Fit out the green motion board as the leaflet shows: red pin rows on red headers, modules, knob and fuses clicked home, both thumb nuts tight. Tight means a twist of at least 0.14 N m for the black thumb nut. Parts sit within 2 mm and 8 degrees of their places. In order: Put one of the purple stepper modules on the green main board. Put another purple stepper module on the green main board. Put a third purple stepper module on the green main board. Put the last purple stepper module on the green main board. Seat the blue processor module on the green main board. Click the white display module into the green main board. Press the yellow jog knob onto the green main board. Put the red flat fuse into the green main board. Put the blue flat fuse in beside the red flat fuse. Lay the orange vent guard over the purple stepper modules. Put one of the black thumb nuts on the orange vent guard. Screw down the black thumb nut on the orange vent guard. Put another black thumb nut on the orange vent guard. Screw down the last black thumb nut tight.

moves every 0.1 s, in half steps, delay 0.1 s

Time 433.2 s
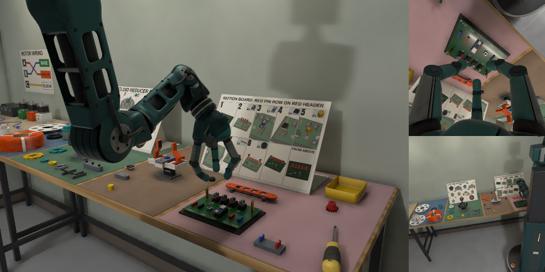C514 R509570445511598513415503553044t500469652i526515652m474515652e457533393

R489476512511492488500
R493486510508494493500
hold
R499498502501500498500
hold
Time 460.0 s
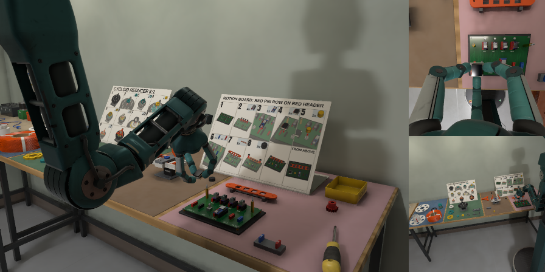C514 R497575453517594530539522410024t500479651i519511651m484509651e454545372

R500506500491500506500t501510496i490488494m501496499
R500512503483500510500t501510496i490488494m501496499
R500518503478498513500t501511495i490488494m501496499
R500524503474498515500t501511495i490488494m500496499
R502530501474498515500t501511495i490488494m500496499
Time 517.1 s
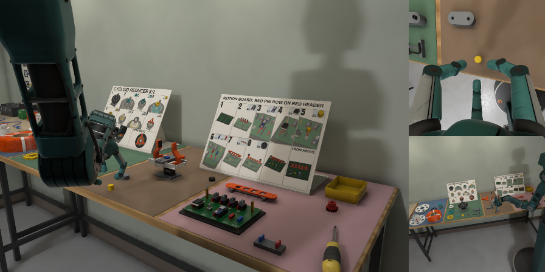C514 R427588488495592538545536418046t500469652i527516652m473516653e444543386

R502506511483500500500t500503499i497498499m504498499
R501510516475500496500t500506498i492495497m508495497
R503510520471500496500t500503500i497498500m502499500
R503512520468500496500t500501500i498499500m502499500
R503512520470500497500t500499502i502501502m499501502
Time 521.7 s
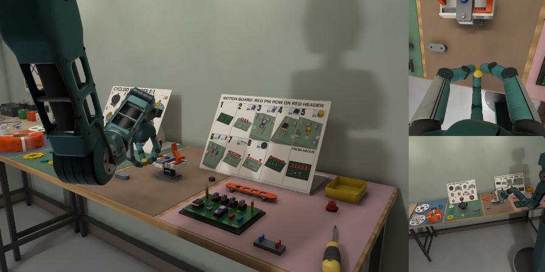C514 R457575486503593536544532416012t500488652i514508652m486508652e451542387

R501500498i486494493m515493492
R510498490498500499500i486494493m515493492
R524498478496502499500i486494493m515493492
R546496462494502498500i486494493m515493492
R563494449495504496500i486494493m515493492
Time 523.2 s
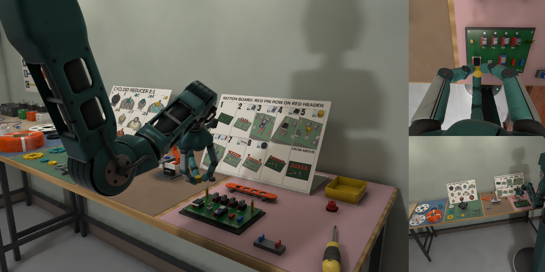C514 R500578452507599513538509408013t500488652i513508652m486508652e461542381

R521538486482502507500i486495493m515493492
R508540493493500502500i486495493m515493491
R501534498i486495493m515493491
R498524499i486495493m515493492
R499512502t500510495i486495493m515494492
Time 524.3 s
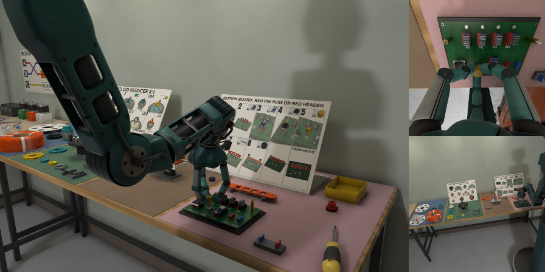C514 R505589448502600499538499407012t500488652i514508652m487508652e466541384

R503502500i486495493m515494492
R500504500i486495493m515494492
R500506500i486495493m515494492
R500508500i486495493m515494492
R500506500i486495493m515494492
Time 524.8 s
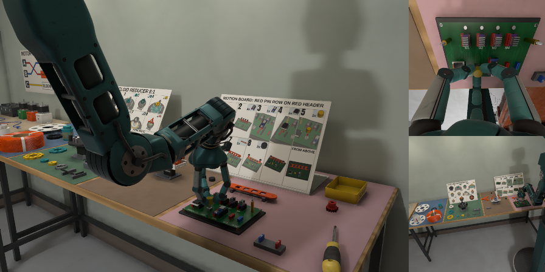C514 R506590448502600499538498407012t500488652i514508652m487508652e466540385

R500506500i486495493m515494492
R500508500i486495493m515494492
R500510500i486495493m515494492
Ri486495493m515494493
Ri486495493m515494493
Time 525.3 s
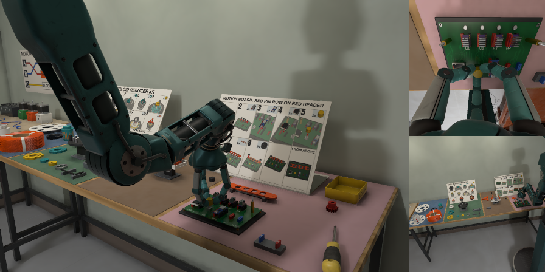C514 R506591448502600499537498407012t500488652i514508652m487508651e466540385

Ri486495493m515494493
Ri486495493m515494493
Ri486495493m515494493
R500512500i486495493m515494493
R500516500i486495493m515494493
R501518498i486495493m515494493
R502512501i486495493m516494492
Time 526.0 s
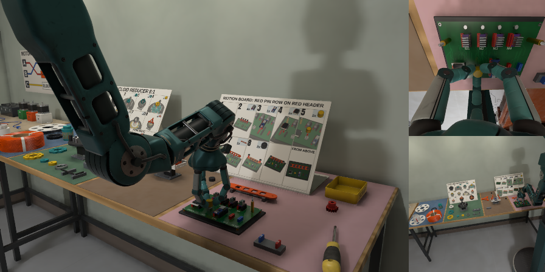C514 R505593448502600499538498407012t500488652i513508652m486508652e466541384

R500512500i486495493m515494492
R501514498i486496493m515494492
Ri486496494m515494493
Ri486496494m515494493
Ri486496494m515494493
Ri486496494m515494493
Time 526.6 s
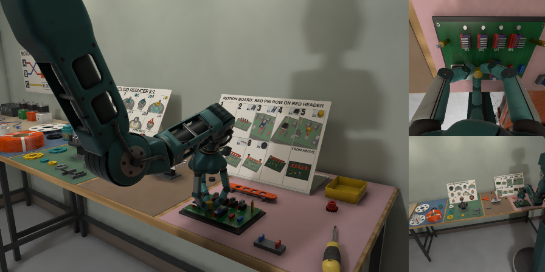C514 R505593448503600499538498407012t500488652i513508651m486508652e466541384

Rt500509496i486496494m515494493
R501506498i486496494m515494493
R501500498t500507497i489497495m512496495
R500500500t500502499i496499499m504498499
Rt500500499i501500500m499500500
Rt500499500
Rt500498499i501501499m499501499
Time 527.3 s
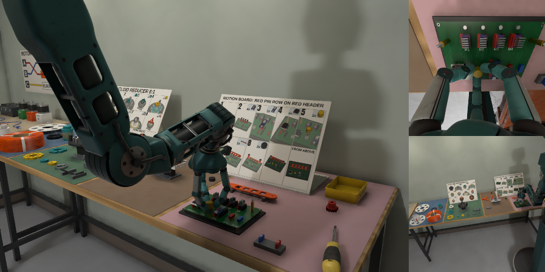C514 R505593448502600499537498407015t500487652i515508652m485509652e466541384

Rt500498500i502501500m498501500
Rt500496500i504502500m496502500
hold
Rt500495500i502501500m499501500
hold
R502496501
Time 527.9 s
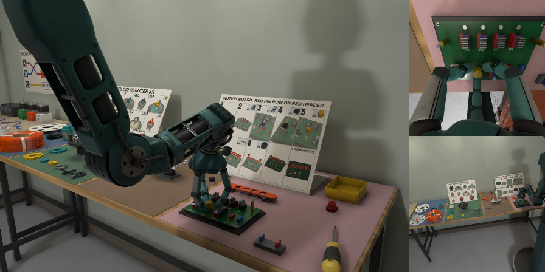C514 R505593448502600499538498407024t500482652i518511652m481511652e466541384

R502484501t500498501
R501470498
R502456497503500500500
R507448490506500495500
R519446474514500488500i500500501
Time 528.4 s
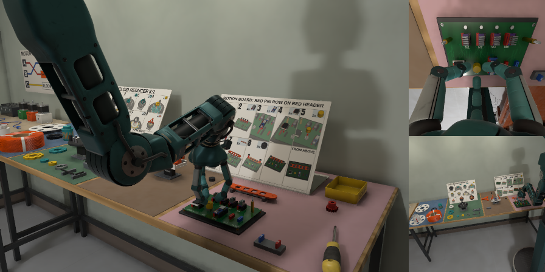C514 R506587448503600500538499407026t500478653i518511652m482511652e466541384

R531452458522500481500m500500501
R539464451524500478500
R540478453524502478500
R532488464518502483500
R520496477511500488500
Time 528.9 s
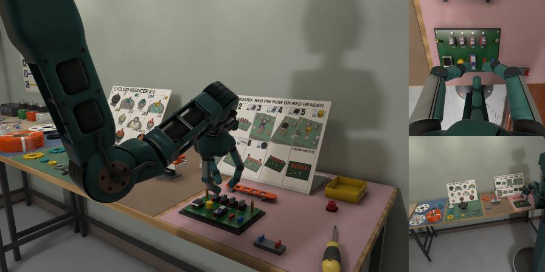C514 R515576439519596519538511408026t500478653i518511653m482511653e461544374

R510500490
hold
R500500500
hold
R500500497t500498500i502501500m498501500
R503500490t500496500i504502500m496502500
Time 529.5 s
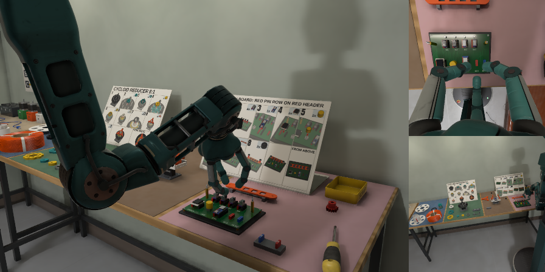C514 R518575436523594524538513409026t500478653i518511653m482511653e458544371

R510500477498500499500
R518498456497502498500
R525498436495502496500
R530502423494502495500
R534506418492502494500
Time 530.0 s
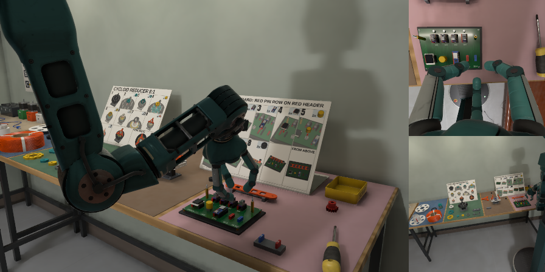C514 R521575427525594522538511408034t500474653i522513653m478513653e458545369

R538510416491502496500
R540518420491502496500
R537528433494502495500
R534536448494502495500
R526534469
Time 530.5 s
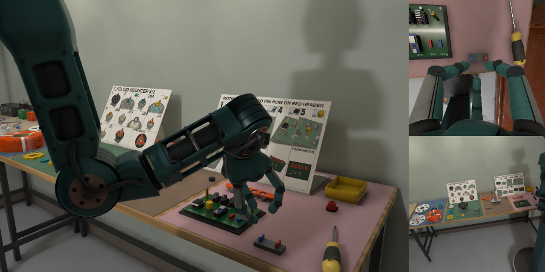C514 R532579405530594516537504407035t500474653i522513653m478513653e459544366

R516528489
R506516499
hold
R500500500
hold
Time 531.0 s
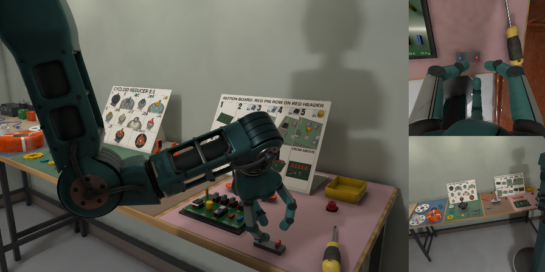C514 R536585401531594514536502407035t500474653i522513653m478513653e460544366

R500500500499500502500t500501500i499500500m501500500
R503502502496500505500
R506506505494500511500t500503500i497498500m503498500
R512510507493500520500t500504499i495497498m505497498
R517514508490498527500t500503500i497499500m502499500
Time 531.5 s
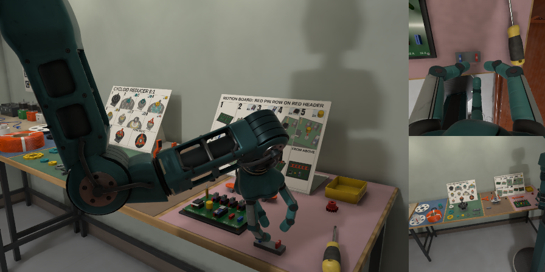C514 R537586402526596511536501407031t500476653i521512653m480512653e463544367

R520514510487498530500t500502499i498499499m502499499
R519516512487498530500t500503499i496498499m504498499
R512522507490500523500t500501500i499500500m501500500
R508528503495500514500t500502499i497498499m503498499
R502530501498500506500t500500501i500500501m500500501
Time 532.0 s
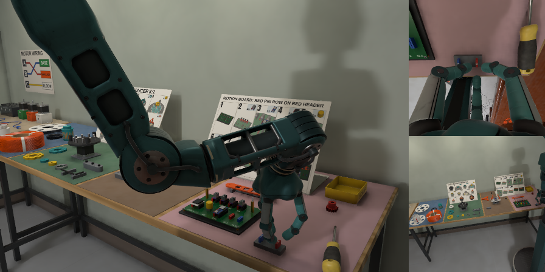C514 R540591404501600500537500407022t500480652i517510652m483510652e481538372

R500526500499500502500t500501500i498499500m502499500
R498516499t500502500i497499499m502499499
Rt500501500i499499500m501500500
Ri501501501m499501501
Rt500501501i500500501m500500501
Rt500504501i497498501m503498501
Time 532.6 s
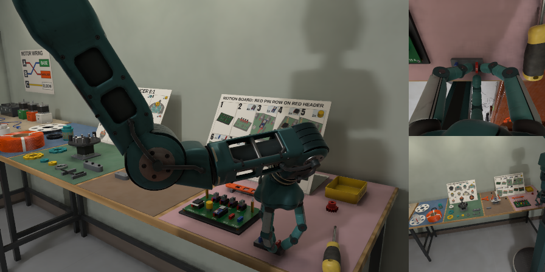C514 R540596404500600500537500407019t500482652i515509652m484509652e483537372

Rt500505500i496498500m504498500
Rt500506500i495497500m505497500
Rt500503500i498499500m503498500
Rt500504499i495497498m505497498
Rt500502500i498499500m502499500
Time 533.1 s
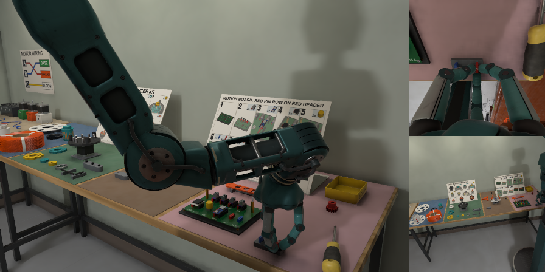C514 R540596404500600500537500407008t500488653i511506653m489506653e483537372

Rt500503498i496498498m503498498
Rt500503498i496498498m503498498
Rt500504498i495497497m504498498
hold
Rm502499499
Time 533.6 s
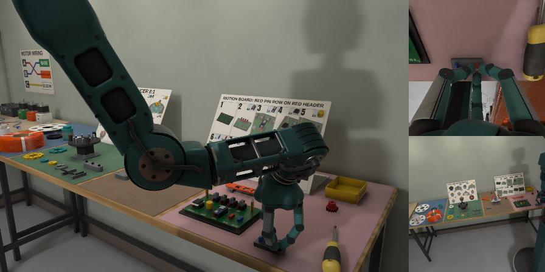C514 R540596404500600500537500407004t500489652i509505652m492505651e483537372

hold
hold
R500492500
R500482500
R502470501
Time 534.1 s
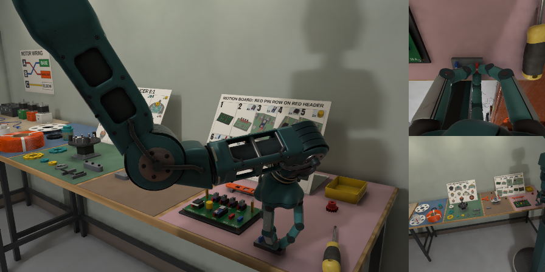C514 R540595404500600500537500407004t500490652i509505652m492505651e483537372

R499458504501500498500
R494448511504500491500
R487444518508500483500
R482450527512500477500
R482462531515500474500
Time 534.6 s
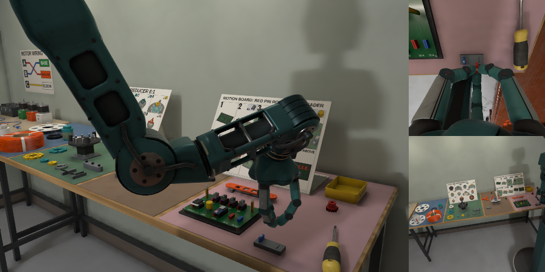C514 R539582407509600504537501407004t500490652i509505652m492505651e479539372

R483472530514500475500
R482480527511500478500
R488488519509500484500
R493492512507498490500
R498496506505498494500
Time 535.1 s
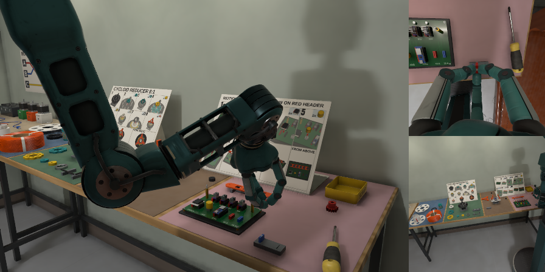C514 R535576414528595515538504407004t500490652i509505652m492505651e467543370

hold
R500500500
hold
R499500502499502502500
R492500511496502505500
R484498525494500511500
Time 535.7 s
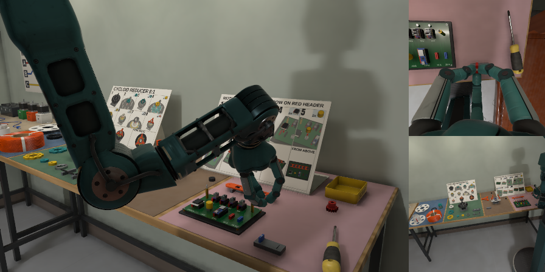C514 R535575415529594516538504407004t500490652i509505652m492505651e465543370

R470496550491502518500
R457498571488502526500
R451508576486502529500
R453518570483504530500
R462532554481502528500
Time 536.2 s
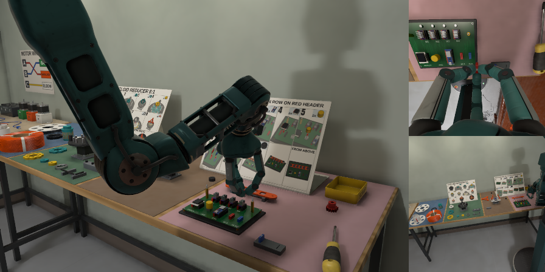C514 R524576430509600504536501407004t500490652i509505652m492505651e471541377

R474544535484502525500
R487548518491502516500
R495544506
R498534499
R500524497
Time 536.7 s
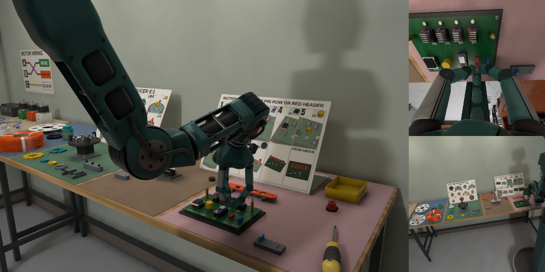C514 R518588436494600493534496406004t500490652i509505652m492505651e475538385

R500512500
R500504500
hold
hold
R501500498500498500500t500504498i495496497m502498499
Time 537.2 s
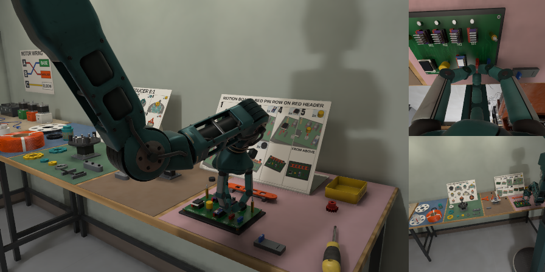C514 R518590436494600494534496406004t500490652i509505652m492505651e474538384

Rt500505498i494495497m504497498
R500502500i494495497m504497498
R500504500i494495497m504497498
R500506500i494495496m504497498
R500506500t500506497i494495496
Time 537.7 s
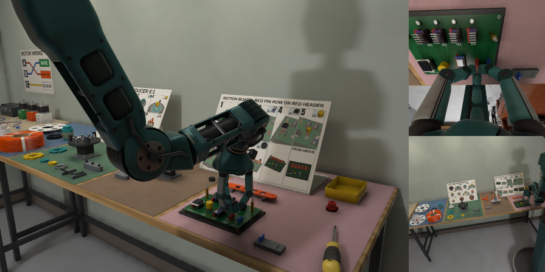C514 R519591436494600494535496406003t500490652i509505652m492504651e475538384

R498506499
R498508499
Ri494495496
Rt500506497i493494496m505496497
R500504500t500507497i492494495m506496496
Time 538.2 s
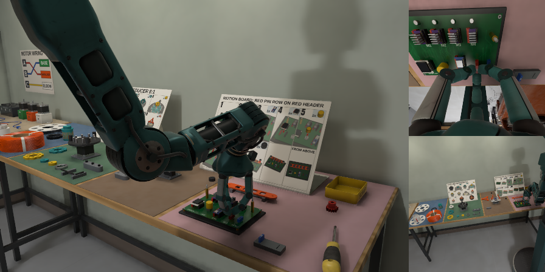C514 R518592436494600494535496406003t500490652i509505652m492504651e474538384

Ri491493495m507495496
Rt500509496i489492494m509494495
Rt500515492i482488488m516490490
R500506500t500517490i479487485m519489487
R500508500i479486484
